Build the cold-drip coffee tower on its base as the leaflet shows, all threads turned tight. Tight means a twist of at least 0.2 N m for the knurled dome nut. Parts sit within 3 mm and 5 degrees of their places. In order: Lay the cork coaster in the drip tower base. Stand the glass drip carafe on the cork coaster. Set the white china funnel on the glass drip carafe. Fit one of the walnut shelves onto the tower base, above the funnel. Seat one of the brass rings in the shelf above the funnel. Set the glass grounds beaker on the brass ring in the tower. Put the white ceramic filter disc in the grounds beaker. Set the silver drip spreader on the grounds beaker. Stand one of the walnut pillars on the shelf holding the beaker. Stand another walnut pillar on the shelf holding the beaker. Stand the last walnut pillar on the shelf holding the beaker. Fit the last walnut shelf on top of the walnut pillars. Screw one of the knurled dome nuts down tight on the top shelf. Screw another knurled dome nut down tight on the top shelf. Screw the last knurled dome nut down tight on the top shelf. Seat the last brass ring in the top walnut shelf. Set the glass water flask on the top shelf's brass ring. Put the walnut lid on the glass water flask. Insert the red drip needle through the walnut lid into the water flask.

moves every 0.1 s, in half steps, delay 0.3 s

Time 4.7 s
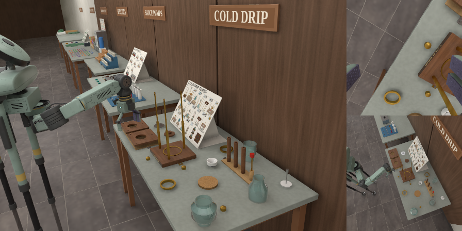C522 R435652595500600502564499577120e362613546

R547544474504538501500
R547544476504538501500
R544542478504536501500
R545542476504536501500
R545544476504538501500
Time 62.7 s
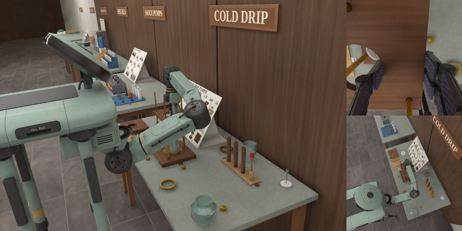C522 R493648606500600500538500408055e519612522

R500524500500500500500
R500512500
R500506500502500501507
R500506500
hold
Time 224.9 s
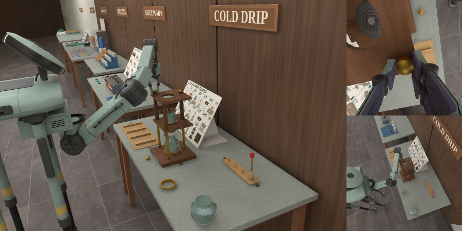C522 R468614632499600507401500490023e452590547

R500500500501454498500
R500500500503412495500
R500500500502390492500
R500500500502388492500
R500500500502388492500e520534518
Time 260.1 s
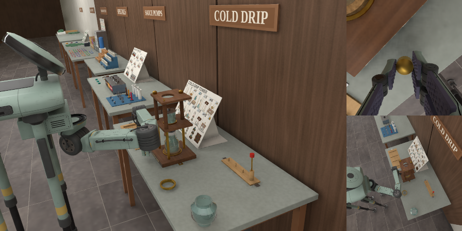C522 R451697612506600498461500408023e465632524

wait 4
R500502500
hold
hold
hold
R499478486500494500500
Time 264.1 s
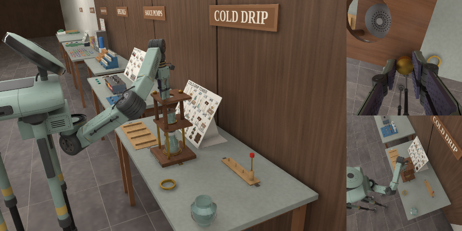C522 R482611599505600504561500421023e452595523

hold
hold
hold
R500504500
R500508500500506500500
R500508500501542503500
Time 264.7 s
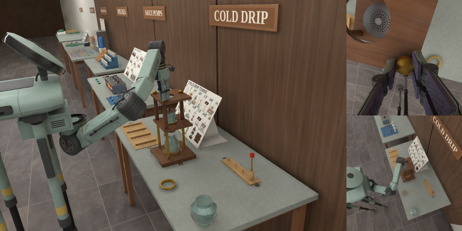C522 R482613599505600504561500421023e452596523

R502506501503580504500
R502506501504600505500
R503506499506604506500e486484492
R503506499506606506500e496496495
R503506499506604506500e505508498
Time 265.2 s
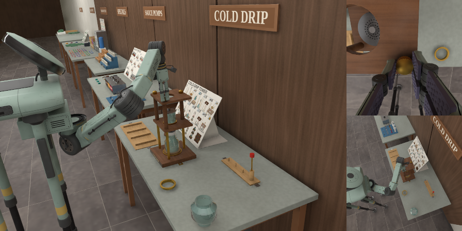C522 R482613599505600503519502402023e449592522

R503506499507606504500e498500495
R501506498507604504500e503504495
R501504498505604503500e497498494
R501504498504606505500e502504497
R501504498504604505500e495496497
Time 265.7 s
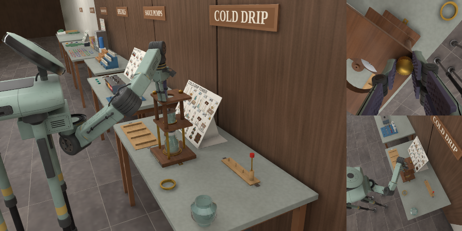C522 R482613599505600504433506426023e448591521

R501504498504598505500e490490494
R501504498503570502500
R501504498502538501500e496498495
R501504498502516501500
hold
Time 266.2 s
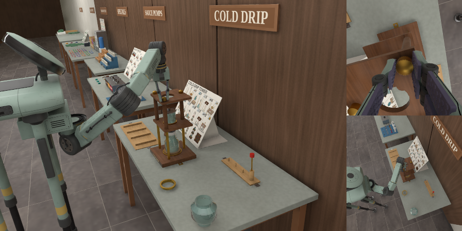C522 R482613599505600504400505502023e446589521

hold
R503504499500502500510
R503504499500494500500
R500504500497456498500
R500502500496412495500
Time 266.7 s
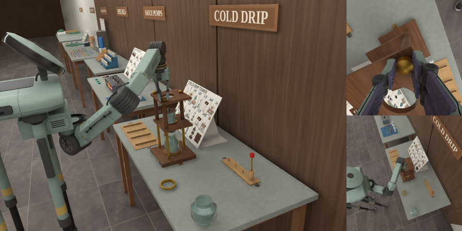C522 R482613599504600504401504509024e446589521

R499500502496388495500
R500500500496384495500e531540510
R500500500494386494500
R500500500494388494500e512518507
R500500500494386494500e503502504
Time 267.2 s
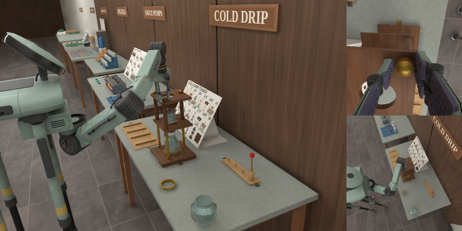C522 R482614599504600504420506440033e452596522

R498500499494384494500e500498500
R500500500496384495500e500498500
R500500500495386497500e500500500
R500500500494386494500e500500500
R499500502494384494500e500500500
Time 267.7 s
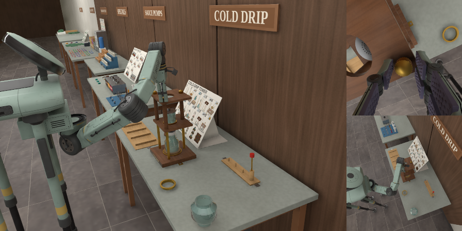C522 R482614599505600504510504401033e453599523

R500500500496388495500e500500500
R500500500496388495500e500500500
R500500500496384495500e499500497
R500500500494384494500e500500500
R500500500494384494500e500500500
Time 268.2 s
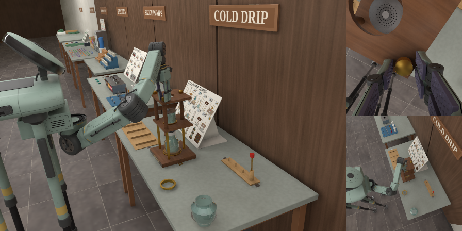C522 R482614599505600504590497457033e454599523

R500500500496386495500e500500500
R498500499495386497500e500500500
R498500499496388495500e500500500
R500500500494386494500e500500500
R500500500494386494500e500500500
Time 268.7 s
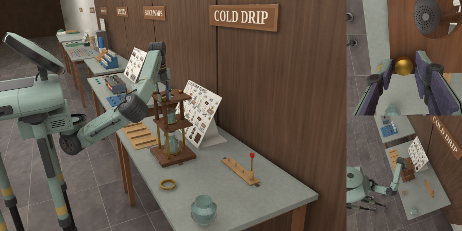C522 R482614599504600504583494556033e454599523

R500500500496386495500e500500500
R500502500496386495500e500500500
R500500500496386495500e500498500
R500500500494384494500e499498502
R500500500494388494500e499498502
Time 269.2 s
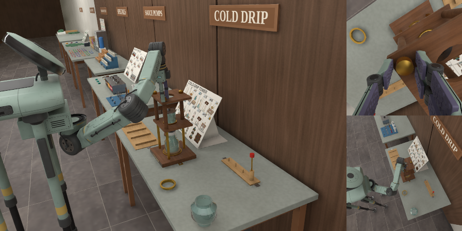C522 R482614599504600504494496600033e454599523

R500500500496394495482e499498502
R500500500497422498500
R500500500498466499500e498498499
R500500500502532501500
R500500500503586502500
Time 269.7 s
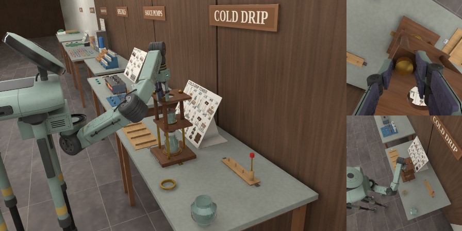C522 R482614599504600504416501555029e454599523

R500500500504612505500
R500500500506616506500
R500498500506616506500e485480494
R500498500507614504500e497496496
R500498500507614504500e497500496
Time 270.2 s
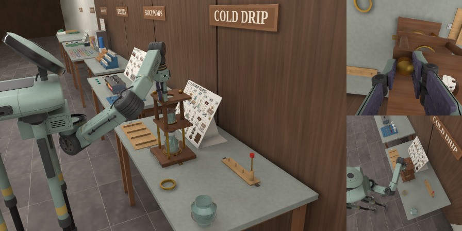C522 R482614599505600503469498595023e449592521

R500498500509616505500e500504496
R500498500509618505500e498500495
R500498500508618502500e500502496
R500498500506618501500e500502496
R500498500507616504500e497498496
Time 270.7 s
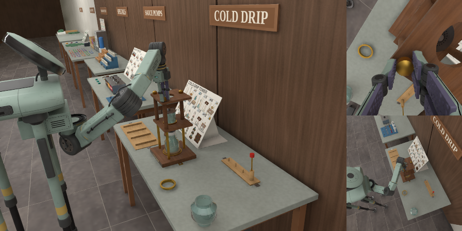C522 R482614599504600503574495567024e448592521

R500498500507616504500e499500497
R501498498505616503500e497498498
R501498498505614503500e498498499
R501498498505616503500e500500500
R501498498506618506500e498498499
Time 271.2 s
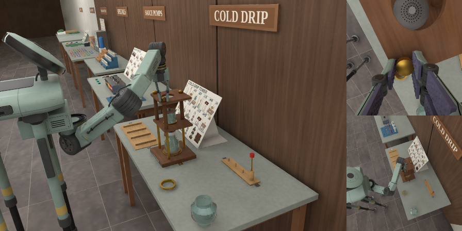C522 R481614599504600504598496480023e448592521

R501498498506618506500e500500500
R501498498504616505500e498498499
R501498498504614505500e500500500
R501498498506616506500e506508501
R501498498507616504500e503504499
